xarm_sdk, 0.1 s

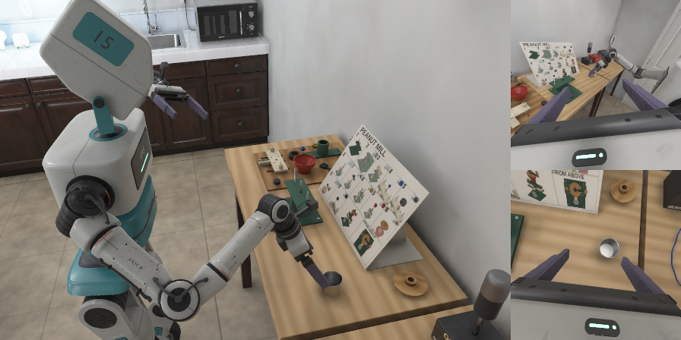R 622 -200 79, 46 7 -88, 16 -99 0, 128. L 252 277 330, 60 -76 -24, -67 -64 37, 128. Base. Camera 448 -970 924, 2 83 -56, 100 -4 -3
right.set_servo_cartesian([621.7, -200.2, 78.8, 179.8, -28.0, 9.4])
right.set_gripper_position(850)
left.set_servo_cartesian([252.3, 276.9, 330.2, 123.3, -63.5, 7.7])
left.set_gripper_position(850)
base.move(0.0, 0.0, 0.0)

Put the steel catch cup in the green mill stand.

right.set_servo_cartesian([629.3, -204.1, 81.8, 179.9, -28.0, 9.5])
right.set_gripper_position(584)
